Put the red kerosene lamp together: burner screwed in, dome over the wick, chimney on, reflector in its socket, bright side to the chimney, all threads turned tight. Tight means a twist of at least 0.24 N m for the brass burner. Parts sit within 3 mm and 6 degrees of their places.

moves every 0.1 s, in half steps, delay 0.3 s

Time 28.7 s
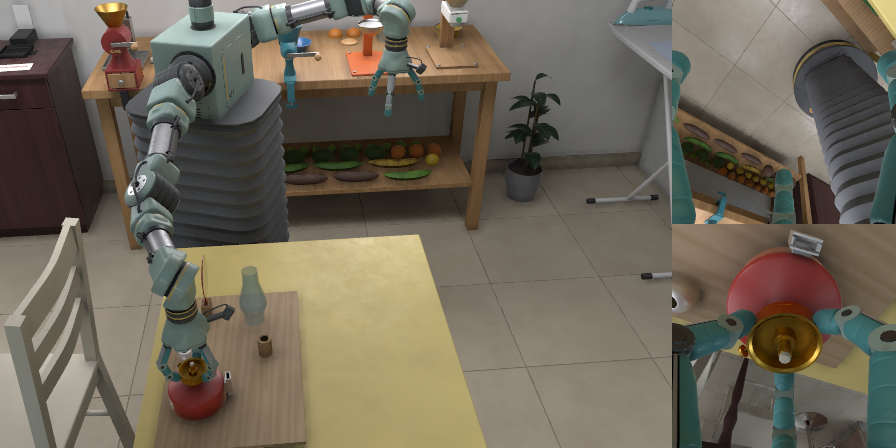C535 R427755482500600499496499400051t500468645i529517645m471518645e401693548 L540695678500600500476500403142t500582647i571459647m429459647e516643744

hold
hold
R499504502502498499500t500513496i479491493m520490493
R499496502502494499500t500502499i496498499m504498499
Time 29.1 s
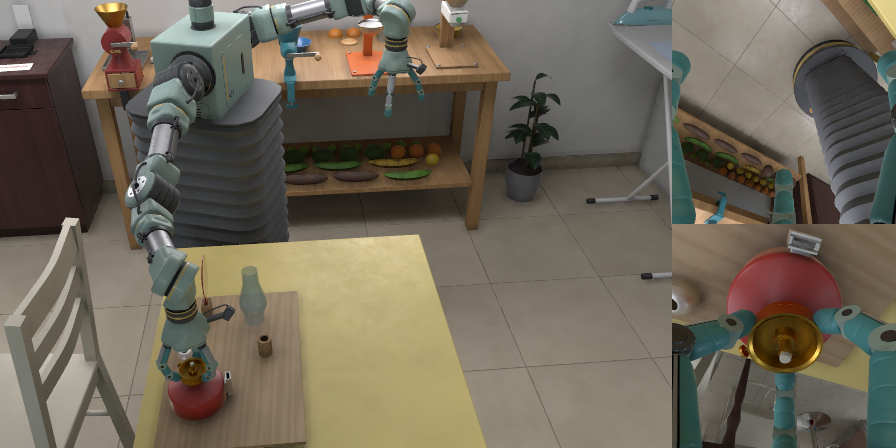C535 R427755482500600499495499400051t500468645i529517645m471518645e400693548 L540696678500600500476500403142t500582647i571459647m429459647e516644744

R499488504500488500500t500499500i501500500m499501500
R497482505500478500500t500498500i502501500m499502500
R497480505500460500500t500497500i503502500m498502500e490478495
R497484505500438500500t500494500i505503500m496503500e496470493
